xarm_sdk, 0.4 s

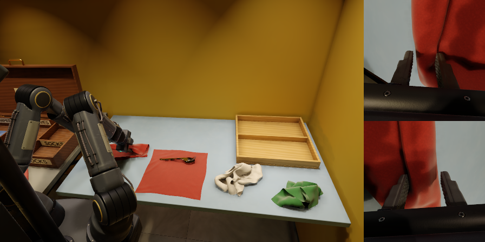R 562 -26 816, 57 0 -82, 82 0 57, 46. L 562 111 811, 56 0 -83, -83 0 -56, 32. Base. Camera -357 -533 1634, 81 18 -56, 17 -98 -7
right.set_servo_cartesian([561.8, -25.9, 816.3, 145.5, 0.1, 89.8])
right.set_gripper_position(357)
left.set_servo_cartesian([562.5, 110.6, 811.5, -145.9, 0.1, -89.9])
left.set_gripper_position(246)
base.move(0.0, 0.0, 0.0)

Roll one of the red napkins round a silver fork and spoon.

right.set_servo_cartesian([548.4, -29.9, 837.2, 150.0, 0.1, 89.8])
left.set_servo_cartesian([549.8, 111.7, 834.7, -150.5, 0.0, -90.1])
base.move(0.1, 0.1, 0.0)
